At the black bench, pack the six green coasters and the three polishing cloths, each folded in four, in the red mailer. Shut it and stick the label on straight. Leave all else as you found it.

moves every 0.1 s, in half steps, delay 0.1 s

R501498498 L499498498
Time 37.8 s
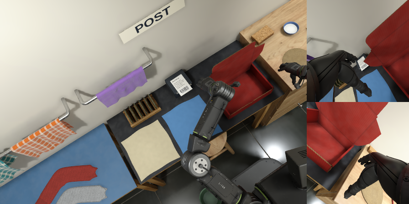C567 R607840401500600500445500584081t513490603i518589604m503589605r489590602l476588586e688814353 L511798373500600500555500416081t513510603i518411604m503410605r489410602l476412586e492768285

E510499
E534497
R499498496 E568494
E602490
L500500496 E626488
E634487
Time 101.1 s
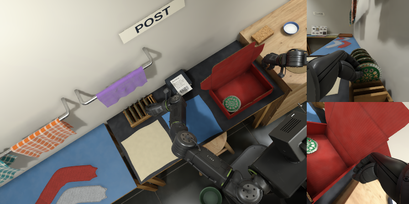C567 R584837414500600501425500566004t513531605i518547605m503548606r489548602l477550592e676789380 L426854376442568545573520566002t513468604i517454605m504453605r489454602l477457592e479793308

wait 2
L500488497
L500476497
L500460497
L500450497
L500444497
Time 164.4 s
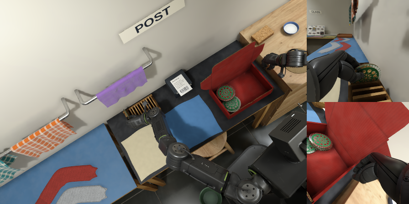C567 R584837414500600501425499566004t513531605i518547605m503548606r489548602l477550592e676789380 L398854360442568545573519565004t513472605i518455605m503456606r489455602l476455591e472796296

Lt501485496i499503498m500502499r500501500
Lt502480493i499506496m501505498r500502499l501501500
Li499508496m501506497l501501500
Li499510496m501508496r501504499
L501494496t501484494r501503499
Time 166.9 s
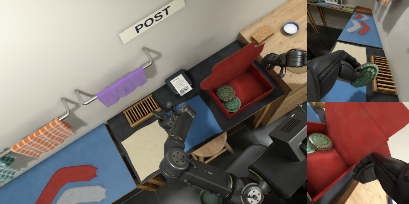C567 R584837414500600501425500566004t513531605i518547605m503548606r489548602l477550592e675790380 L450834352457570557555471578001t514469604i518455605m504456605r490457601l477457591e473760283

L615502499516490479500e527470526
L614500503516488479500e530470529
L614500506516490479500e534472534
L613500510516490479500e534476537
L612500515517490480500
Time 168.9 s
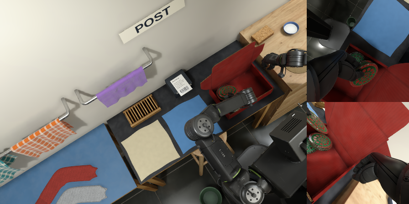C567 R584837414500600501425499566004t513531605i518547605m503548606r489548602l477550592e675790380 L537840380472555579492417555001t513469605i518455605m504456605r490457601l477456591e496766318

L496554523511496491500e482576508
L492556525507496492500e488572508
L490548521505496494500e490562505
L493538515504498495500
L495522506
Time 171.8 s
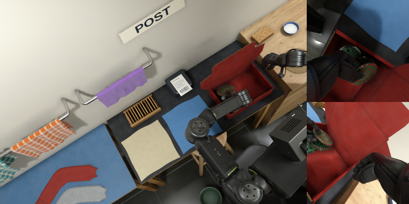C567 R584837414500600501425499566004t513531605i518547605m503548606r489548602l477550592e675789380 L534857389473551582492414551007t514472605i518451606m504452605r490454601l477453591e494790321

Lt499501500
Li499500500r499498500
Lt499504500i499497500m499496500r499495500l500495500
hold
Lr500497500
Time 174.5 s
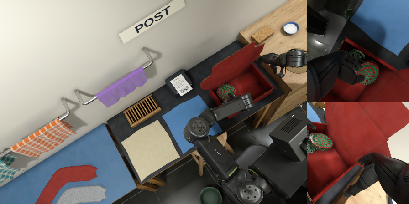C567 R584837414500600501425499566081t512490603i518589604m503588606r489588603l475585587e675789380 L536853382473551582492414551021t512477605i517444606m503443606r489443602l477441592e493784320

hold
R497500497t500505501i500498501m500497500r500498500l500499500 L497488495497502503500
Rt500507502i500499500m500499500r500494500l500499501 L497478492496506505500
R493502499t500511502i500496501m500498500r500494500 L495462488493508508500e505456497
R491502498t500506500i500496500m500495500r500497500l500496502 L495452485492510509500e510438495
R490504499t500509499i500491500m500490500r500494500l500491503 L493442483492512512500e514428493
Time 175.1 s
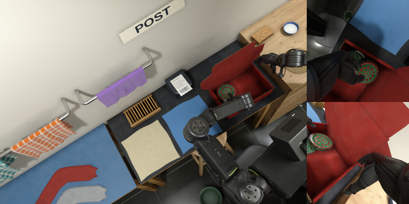C567 R584837414500600501425500566078t513496605i518586605m503588605r489584602l477583588e675790381 L536851381474552581495415553021t512477605i517444606m503443606r489443602l477441592e493781320

R490504499t500509499i500488500m500488500r500489500l500490503 L492442482490512512500e512432489
R489504498t500511500i500488500m500488500r500488500l500490501 L489450482490512512500e510440488
R487504497t500513500i500487500m500488500r500488500l500489500 L483458483488514514500e510448488
R484504494t500507500i500488500m500488500r500488500l500490500 L475472481487518518500e508456488
R481506494t500505500i500490500m500488500r500489500l500495500 L467480477483522522500t500501500i500499500r500499500e507456485
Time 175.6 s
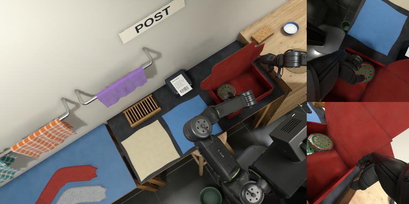C567 R582838414500600500425500566045t513512605i518569605m503570605r489570602l477568592e673790383 L534840378477556580508419559021t512477605i517444606m503443606r489443602l477441592e495767318

R478508492502500501500t500503500i500495500m500495500r500495500l500497500 L454486471481526525500e499462480
R475508489i500497500m500496500r500497500 L442490463479528527500m500499500l500499500e498456475
R472508486t500503500 L430490455478528529500e489460467
R469510484502500501500i500498500 L423492452478528529500t500501500i500499500r500499500e483464462
R468510482i500499500 L417492449476528527500l500499500e476472458
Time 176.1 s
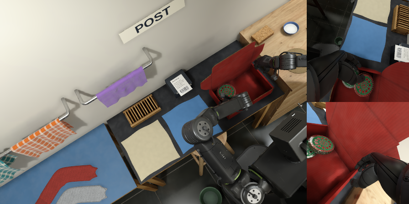C567 R577840413499600501425499566029t513518604i518559605m503559605r489560602l477561592e669791387 L524837372481562576534432565023t512478605i517443606m503443606r489442602l477441592e495757312

R467510480i500501500 L414494449476528527500t500501500m500499500
R466510478502500501500i500501500 L413494448478528529500
R464508477 L416494451478528529500t500501500i500499500r500499500l500499500
R464506477 L422494453478528529500
R464504477500500503500 L429496460478530529500t501502500i500499500m500499500r500499500l500498500e489480467
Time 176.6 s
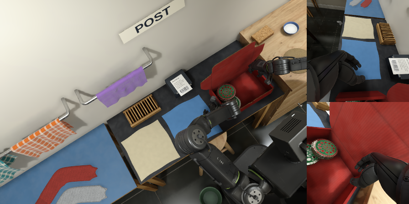C567 R569843409499600502425498566027t513519604i518559605m503559605r489560602l477561592e663792392 L505836361483571569560452564025t512479605i517442606m503442606r489441602l477440592e489752302

R464504474 L435500465481532525500i500499500r500499500e501472472
R463502473 L440500469482534521500m500499500e508466472
R460502470 L440502472483536520500t500502500i500498500m500498500r500498500l500499500e504472471
R457500468 L440504475483536520500
R455500466 L439508476483538520500t500502500i500498500m500498500r500498500l500498500
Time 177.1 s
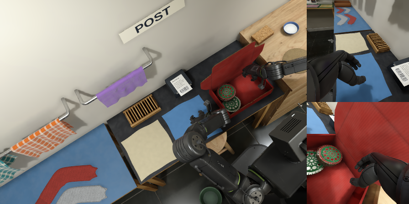C567 R561844404498600502425497566027t513519604i518559605m503559605r489560602l477561592e655794397 L491836354485577562582474552028t513481605i518440606m503440606r489440602l477438592e488746295

R454500465 L440510477483538520500e472508462
R451500465e437506527 L442512479483538520500t500502500i500498500m500498500r500498500l500498500e460520457
R451500465 L445514481484538518500e454530452
R449500464 L448514484484538518500t500502500i500498500m500498500r500498500l500498500e456534454
R451500462 L452516485486538519500e458536453
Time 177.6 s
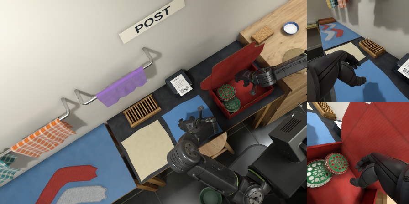C567 R551844397498600502425497566027t513519604i518559605m503559605r489560602l477561592e642796403 L478838350491583555596492528034t513484605i518437606m503437606r489437602l477435592e481748287

R451500462e426500518 L459516486486536519500t500502500i500498500m501498500r500498500l500498500e460538455
R451500462m500501500l500501500e425490517 L464516487486536519500e461540453
R451500465e424482514 L471514488484538518500t500502500m500498500r500498500l500498500e464540453
R452502467500502500500t500498500i500503500m500503500r500502500l500502500e423478510 L475514489486540517500i500499500e468540451
R452502467500504500500l500502500e421474506 L479514490485540514500t500502500i500498500m500498500l500498500e471538445
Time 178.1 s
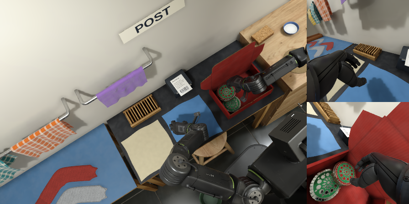C567 R540845390498600502425497567027t513519604i518559605m503559605r489560602l477562592e627796407 L469842347494588547600507500038t512486605i518435606m504435606r489434602l477433592e473755276

R452502464500506500500t500498500m500502500r500503500l500502500e418472503 L484514491486542509500r500499500e476536445
R452502464502506501500t500497500i500502500m500502500r500503500l500503500e416472499 L484516491485542508500t500502500i500498500r500498500l500498500e479532445
R451502462502506501500i500502500m500502500e416470493 L485516493486542507500t500502500m500499500e484530452
R451504462t500496500i500503500m500503500r500503500l500503500e416470490 L485516493486542507500t500502500i500498500m500498500r500498500l500498500e487530457
R451506462500506500500t500498500e417468486 L488516492486542507500t500502500r500498500e490526462
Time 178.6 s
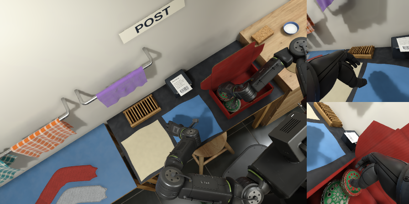C567 R529846383498600502428497569035t513516604i518563605m503563605r489564602l477566592e609790408 L465846345500593538594514468043t512489605i518433606m504433606r489432602l477430592e468763265

R452506464500506500500t500496500i500504500m500504500r500504500l500503500e419468480 L490518494485542508500t500502500i500498500m500498500l500499500e491524468
R454506465500506500500t500498500i500502500m500502500r500502500e420468476 L491520495485542508500t500502500i500498500m500498500r500498500l500499500e493522475
R454508465500506500500t500496500i500504500m500504500r500504500l500503500e424468474 L493522496486542507500l500499500e494518482
R455508466500506500500t500498500i500502500m500502500r500502500e427468471 L494522498486542507500t500502500i500498500m500498500r500498500l500498500e495518488
R457510468500506500500t500496500i500504500m500504500r500504500l501502500e431470467 L495524496486542507500e495516493
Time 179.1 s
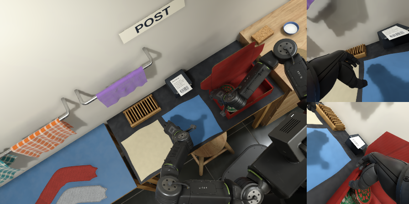C567 R518847375498600502431497572043t513511605i518567605m503567605r489568602l477569592e592783404 L463851344505596526578513439049t512491605i518430606m504430606r489429602l477428592e466768258

R460514470500506500500t500498500i500502500m500502500r500502500l500502500e435472465 L498526499485542508500t500503500i500497500m500497500r500497500l500498500e494516498
R463524473499506504500t500496500i500504500m500504500r500504500l501502500e439482466 L500532500485542508500e496514510
R466540478498508506500t500498500i500502500m500502500r500502500l500503500e442492466 L502538501485542508500t501503500i500497500m500497500r500497500l500498499e496516517
R471562485498510506500t500496500i500504500m500504500r500504500l500504500e447512470 L502544501486540507500e494520522
R475578489496510505500i500502500m500502500r500502500l500501500e453536475 L502546501488534505500t500503500m500498500r500498500l500498499e495522524
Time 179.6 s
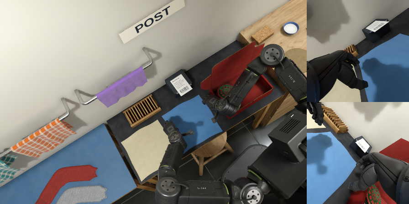C567 R509852369497600502435497576053t512507605i518572605m503572605r489573602l477574592e577778397 L462857343505599513554508416055t512494605i518426606m503426606r489426602l477425592e465771258

R482576493496508505500t500497500i500502500m500503500r500502500l500502499e466548484 L502542501490528505500t500502500e495522524
R485562495496506505500e476542488 L504532501493520505500
R494536498i500501500e487526494 L504516501497512503500
Re497516500 L504506498499506502500
hold
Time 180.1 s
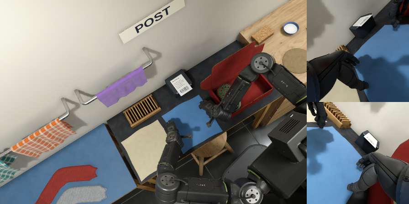C567 R504866367495600499439497579059t512504605i518575605m503576605r489575602l477574592e570785393 L462866344504600505536504407059t513497605i518425606m503425606r489424602l477426592e464775262

L503500500
hold
hold
hold
R504498498
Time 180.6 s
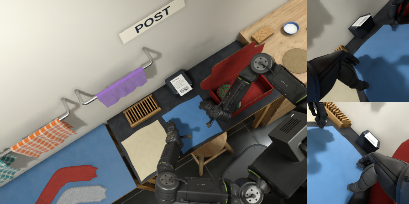C567 R504867367494600499439497580059t512503605i518575605m503576605r489575602l477574592e570786393 L462866344504600505535504406059t513497605i518425606m503425606r489424602l477426592e464774262

R505496497
R510494495 L503500500
hold
hold
hold
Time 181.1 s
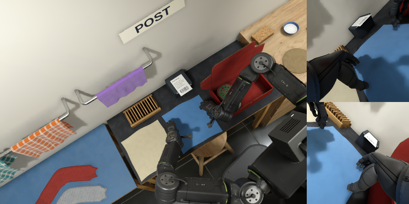C567 R505866367494600499439497580059t512503605i518575605m503576605r489575602l477574592e570785393 L462866344504600505535504406059t513497605i518425606m503425606r489424602l477426592e464775262

R503506500 L503504500498500499500
R503512500498500499500 L503510500497500500500e499512507
R503518500497500497500 L504516501496500499500e499514510
R503518500 L503518500e498520506
R500518500496500499500 L502518501496500499500e498516509
R503516500 L502516501e498516509
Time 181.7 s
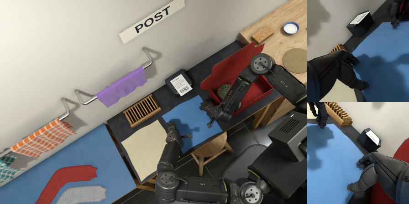C567 R505869367496600498439499580059t512503605i518575605m503576605r489575602l477574592e570787393 L462869344505600503535501406059t513497605i518425606m503425606r489424602l477426592e464777263

R503512500498500499500 Le498514506
L503504500
L504500498500500500500
hold
hold
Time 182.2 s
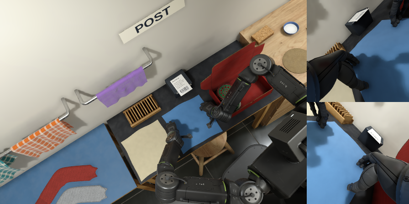C567 R505871367496600497439500580059t512503605i518575605m503576605r489575602l477574592e570789393 L462871344505600502535500406059t513497605i518425606m503424606r489424602l477426592e463779264

hold
R502500501 L502502501
R501502498 L503504500
R501504498 L503508500
R501506498 L503510500
L503512500
R502506501m501499500 L503510500i500499499
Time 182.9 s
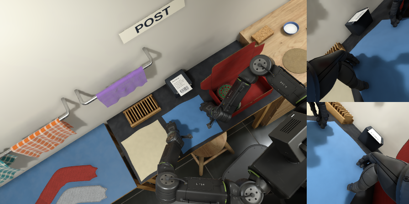C567 R505872366496600497440500580060t512503605i518575605m503576605r489575602l477574592e569789393 L462872344505600503535501406059t513497605i518425606m503425605r489424602l477426592e463780263

L501508498
hold
hold
Rt500503500i500498500m500497501r500498500l499500500 Lt500498500i500503501m500503501r500503500l499500500
Rt500505500m500498501r500495500l499497500 L501506498t500496500i500504500m500501500r500507500l500503500
Rt500514500i499493500m500496500l500498500 Lt501487500i500508500m500504500l500503500
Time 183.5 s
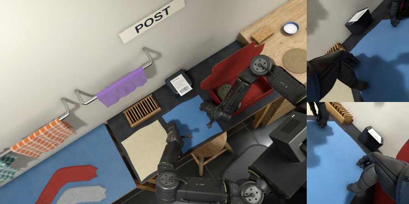C567 R505872367496600497440500580060t513503605i518575605m503576605r489575602l477574592e569790393 L462872344504600503535501406060t513497605i518425605m503425605r489424602l477426592e463780264

Rt501523498i499489500m500493500r500496500l500499499 Lt501478498i500511499m500506500l500501499
Rt501524497i500488499m500491500r500496500l499499499 Lt501475497i500512499m500509500r500503500l499501498
Rt502520496i500488499m500490500r500493500l499496498 Lt501479496i500511499m500510500r500506500l499503498
Rt501508498i500491499m500490500r500490500l499493498 Lt500490498i500508499m500511500r500510500l499507498
Rt499500500m500492500r500490500l500492498 L503506497t500499500m500509500r500510500l499508499
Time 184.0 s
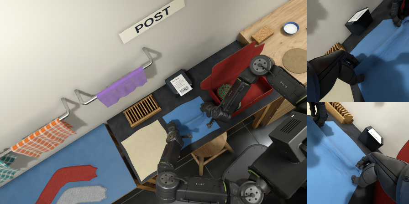C567 R505872367496600497440500580023t514529602i517561605m503567604r489567602l477566594e570790393 L462872344505600502535501406023t514473602i518441604m503432604r489433602l477434592e463780264

Rt499496502i500498500m500495501r500492500l500494499 Lt499504502r500508500l500507500
R504502498t499483503i500510501m500504501r500506500l500507500 L503506497t499505502i500500501m500504501r500506500l500506500
R502500501500500500500i500512501m500507502 L503500500500500500500t500505501
R502500501t499488501i501512500 Lr500503500l500503500
Rt500492500i501508500m499505501 L500500500t500502501i500500501m500502501r500502500
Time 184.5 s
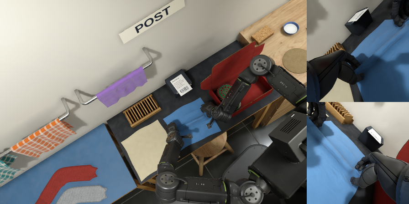C567 R505872367496600497439500580032t513519604i517563605m504563605r489564603l477565592e570789393 L462872344505600503535501406018t513473603i518445604m504441604r489446602l477444592e463780264

Rt500495500i500501500m499505501 Li500501500l500502500
Rt500496500i500497500 Lt500499500m500502501r500502500
Rt500500501i500496500 Li500502500r500502500l500502500
Rt500502500i500497500 Li500501500m500502500
Rt500501500i500501500m500505501r500502500l500502500 Lt500501500r500501500
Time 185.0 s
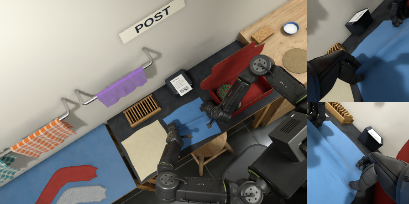C567 R505872367496600498439499580043t513511604i518567605m503566605r489566603l477567592e570789393 L462872344505600503535501406017t513475604i518446605m504444605r489449602l477447592e463780263

R503498500t500497500i500504500m500507501r500504500l500504500 Lr500501500l500501500
R503492500t500496500m500508501l500504500
R505490494 Lt500501501
R509492489500500503500t500499500m500502500 Lt500502501i500499501
R510500488m500497499
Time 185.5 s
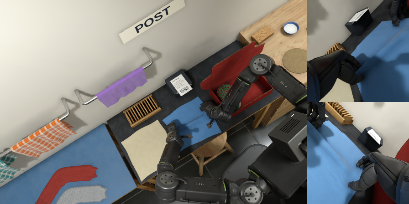C567 R505871366496600497439500580051t512509605i518570605m503574606r489570603l477572592e570789393 L462872344505600503535501406017t513476604i518447605m504445604r489450602l477449592e463780263

R508508491m500496499 Lt499501500r500501500
R504510495 Ll500501500
Rm500498500 Li500500499
hold
hold
hold
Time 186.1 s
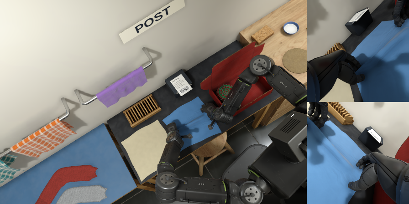C567 R506872365495600498439499580049t512509605i518570605m503570605r489570603l477572592e570790393 L462872344505600503535501406018t513476604i518447605m504445604r489451602l477450591e463780263

Rm500499500 Li500500501
R503502500 L503504500i500499501r500498500l500498500
R503504500 L503506500t500501501i500498501m500499501r500494500l500494500
L503508500t500502501i500497500m500498501r500493500l500492500
Rt501500500 Lr500494500
Li500497500
Rt500503500i500496500m500496500r500496500l500497500 Lt500503500m499498501
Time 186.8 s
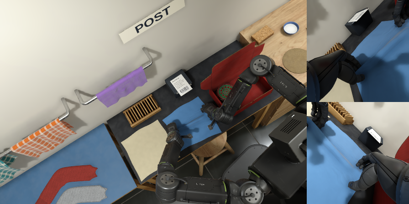C567 R506872365495600498439499580048t512509605i518570605m503570605r489570603l477572592e570790393 L462872344505600503535501406019t512476604i518444605m504445605r489443602l476442592e463780264

R500506500t500505500i500497500m500499500r500495500l500494500 L501508498i500499500
Rt501514499i499493500m500497500r500495500 Lt501504501m499497501
Rt502523496i499489499m500494499r500497500l500496500
R502504501t502524495i500489498m500493499r500497500l500497500 Lt501504501
Rt501518495i500490498m500491499r500494500l500494500 Lm500497502
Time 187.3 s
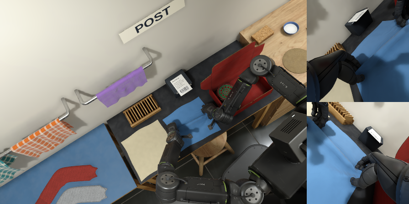C567 R506872365495600498439499580025t514525603i517560605m503565604r489564603l477565592e570790393 L462872344505600503535501406020t512476604i517443605m503444605r489443602l476441591e463780264

Rt501511497i500492499m500492500r500493500l500493500 L501506498t501501501i500502500m500500501r500502500l500502500
R501504498i500493499m500493500r500493500l500493500 Lt501493499i500504499m500501500r500506500l500506500
Rt500505499i500494499m500494500r500494500l500495500 Lt502484495i500508498m500503499
R501504498500500500500t500504499m500494500r500495500l500495500 Lt502480493i500510497m501505499r500505500l501504500
Rt500501500i500497499m500496500 L501506498t501488496i500506499
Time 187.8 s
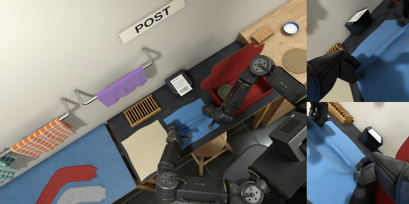C567 R506872365495600498440498580004t514537600i517551604m504556604r489554602l477556592e570790393 L462872344505600502535501406005t513466602i517450604m503447603r489448602l476447592e463780264

Rt499498501i500499500r500497500l500497500 Lt500498500i500502500r500502500l500502500
R504506498t499496502i500500501m500498501l500498500 L503506497t500502501i500501500m500500501r500502500l500502500
Rt499494503i500501501 Lt500503501l500503500
Rt499494503 L501508498t499504502i500499501r500502500
Rr500499500l500498500 Lt499505502
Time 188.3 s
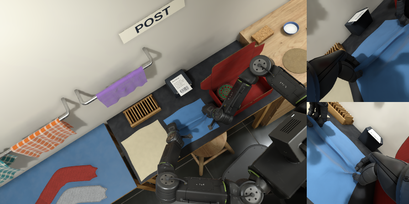C567 R506872365494600498439498580008t513532603i517551604m504554604r489550602l477552592e569790393 L462872344504600503535501406002t514465602i518451604m504449603r489452602l477450592e463781263

Rt499497501r500498500 Lt499505502i500498501m500499502
Ll500501500
Rt500499500m500498500 Lt500501500i500499500m500499501
Rt500503499i500498500m500497500 Lt500497499i500501500m500501501r500501500
R503504500t500508497i500495499m500496500 Lt501494498i500503499m500501500
Rt501515494i500492497m500495499 Lt501487495i500506498m500503500
R501506498t502516493i500492497m500494499r500499500l500499500 Lt502486494i499507498m500503500
L503506497t501486494m500503500
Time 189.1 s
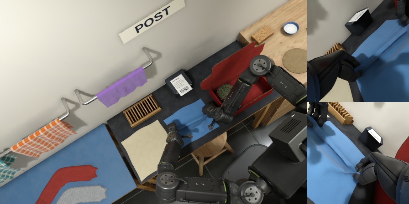C567 R506872365495600498439498580004t513534602i518548604m504553604r489548602l476550592e570790393 L462872345504600503535501406000t514464602i518453604m504451603r489454602l477452592e463781264

Ri499493498 Li499508498m500503500r500501500l500501500
Lt502486494i500508497m500504500
Rt501513494i500492497m500495499r500499500l501499500 L500508497t502485493i500509496m500504499l500502500
Rt501514494m500496499r500499500 Lm500504499r500501500
Rr500499500l500499500 Li499509497r500501500
R503504500m500496499r500499500l500499500
Ri499491497
hold
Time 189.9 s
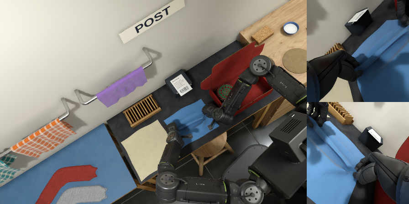C567 R506872365494600498439498580001t514535602i518548604m504549604r489546602l477547592e569791393 L462872345505600503535501406000t514464602i517453604m504453604r489456602l477454592e463781264

hold
R503498500m500496499r500499500 L500502497
R503490500 L500494497e500500494
R503480500t501515494l500499500 L500484497i500510496m500504499r500501500l500501500e501494493
R503470500m500496499 L501472498t502484493e501492487
R504466498t501515493i500490496 L504464498
R504464498t501515493i499489496m500495498r500499500l500499500 L504464498
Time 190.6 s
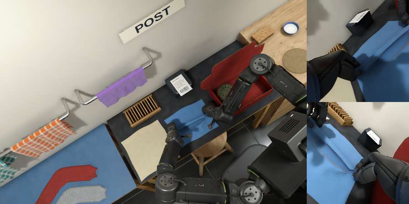C567 R506869365495600498439499580000t514536603i518549605m504549604r489545603l477547592e570789393 L462869344505600503535501406000t514463602i518452605m503454604r489456602l477455592e463780262

R503464500i499489496 L503464500m500503499e502484491
R502466501t501516493 L503468500e502488491
R502474501r500499500 L503472500r500501500e501496490
R503480500 L503480500i498511496l500501500
Ri500488496
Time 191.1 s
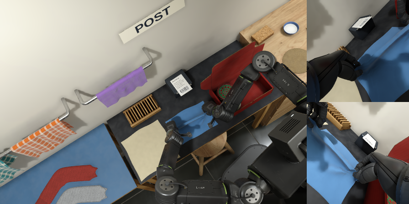C567 R506862365495600498439499580000t514536603i517549605m504548604r489544603l477546592e571784394 L462862344505600503535501406000t514463602i518452605m503455604r489457602l477455592e463777259

Rl500499500
Rm500495498 L503498500t502484493i500512496
Rr500499500
Rt501517492 Lm501503499
Li499512495m501504499r500501500l500501500
R503498500 L501496498t501483492i499513495
R502490501e498484496 L500488500m500504498
R500478503500498500500e500470494 L502478501e501498493
